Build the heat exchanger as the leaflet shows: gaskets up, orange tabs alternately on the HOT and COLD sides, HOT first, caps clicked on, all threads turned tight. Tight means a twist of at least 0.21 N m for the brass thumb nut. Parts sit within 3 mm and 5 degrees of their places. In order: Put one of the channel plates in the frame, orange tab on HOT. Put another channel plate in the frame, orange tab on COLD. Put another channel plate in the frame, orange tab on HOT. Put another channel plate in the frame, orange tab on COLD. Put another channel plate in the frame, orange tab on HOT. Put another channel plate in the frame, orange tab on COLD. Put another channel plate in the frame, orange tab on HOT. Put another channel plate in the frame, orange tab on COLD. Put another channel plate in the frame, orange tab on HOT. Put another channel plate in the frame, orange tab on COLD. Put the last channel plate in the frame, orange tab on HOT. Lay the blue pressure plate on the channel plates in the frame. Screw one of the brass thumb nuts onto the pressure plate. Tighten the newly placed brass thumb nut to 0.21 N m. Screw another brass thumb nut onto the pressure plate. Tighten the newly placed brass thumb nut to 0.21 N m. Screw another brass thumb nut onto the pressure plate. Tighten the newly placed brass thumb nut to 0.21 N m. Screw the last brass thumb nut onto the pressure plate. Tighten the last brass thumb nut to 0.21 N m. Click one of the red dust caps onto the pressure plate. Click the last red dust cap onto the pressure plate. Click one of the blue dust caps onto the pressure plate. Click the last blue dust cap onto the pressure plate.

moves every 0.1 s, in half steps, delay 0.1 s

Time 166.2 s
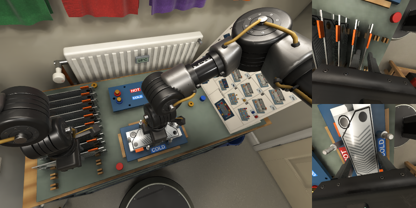C561 R515651296500600500532500405075e562550320 L453642274500600500532500405022e405539255

L500504500
hold
R501500498500500500513 L501500498500500500478
hold
hold
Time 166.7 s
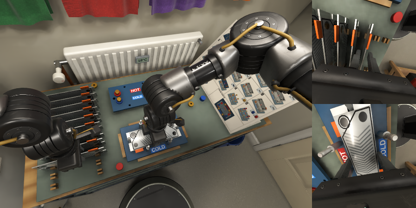C561 R515652297499600500532500405075e562552319 L453643274500600500532500405022e405540255

hold
hold
hold
R500492500 L500492500
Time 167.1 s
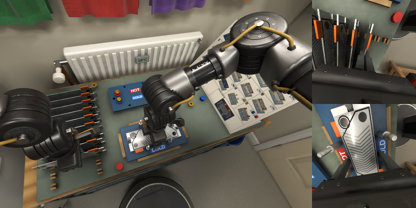C561 R515652296499600500532501405088e562552319 L453643274500600500532500405003e405540255

R500454500 L500462500
R500412500e503426508 L500430500496500498500e498442495
R499384502502498501500 L502414496487500495500
R500384500504494502500 L504420493475500492500
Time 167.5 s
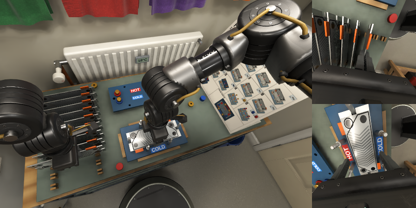C561 R515641297499600500532501405088e563545320 L453634274501600499532498405003e405535255

R496402500512486508500 L505432491465500489500
R491422500517478515500 L509438496462498487500
R488444501520474519500 L519446507463492485500
R488454501521472520500 L534450522468484484500
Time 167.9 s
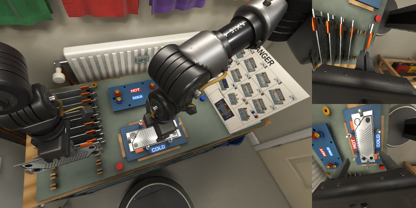C561 R514623296492599508541511410088e564530321 L454621273508597477532475408003e406526255

R489460499523472521500 L551460537474476485500
R489458499523472521500 L561470549480470486500
R487458498521472520500 L568476557485468486500e536510534
R487458500522472518500 L569478559485466486500e537512532
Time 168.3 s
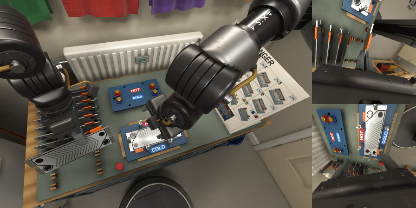C561 R512615296476595520554531422088e566523321 L464614280523590463542457420003e412525260

R487458498523472521500 L569478559485466486500
R488460496523472521500 L569480559484466487500
R487458498523472521500 L568476561487466487500
R487458498521472520500 L569478562487464487500
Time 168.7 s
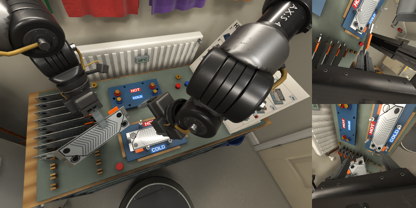C561 R509607296459587528562549439088e568519321 L477610292539583461554445437003e419528266

R488456496521474520500 L569478564487464487500
R486460497521474520500 L567478563484464487500
R470482503520474517500 L569476564485466486500
R458506512517480515500 L564478559487468487500
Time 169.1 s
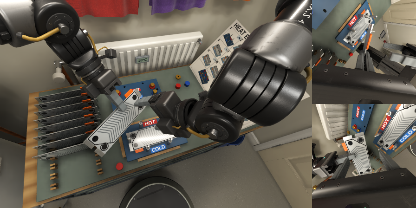C561 R506599296443576531564565460088e572518322 L491605304555575465562434457003e426533271

R469514513511488510500 L543486540491478491500
R487506509
L502498501
hold
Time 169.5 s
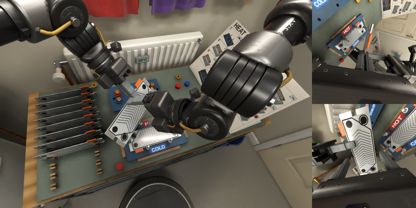C561 R501601298436570532563571469088e577529325 L498603311563571468563429469003e430537274

R499500497
hold
hold
L501500503
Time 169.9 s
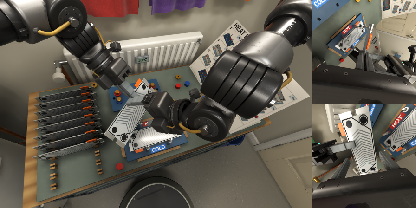C561 R501601298436570532563571469088e577529325 L498603310563571469563429469003e430537274

hold
hold
hold
hold
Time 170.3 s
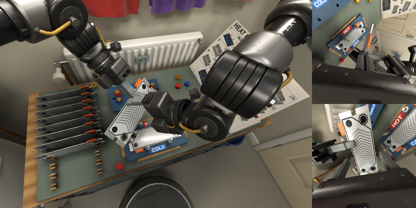C561 R501601298437571532563571469088e577529325 L498603311563571468563429468003e431537274

R485518508
R470534514e504548504
R470536516
R478524512
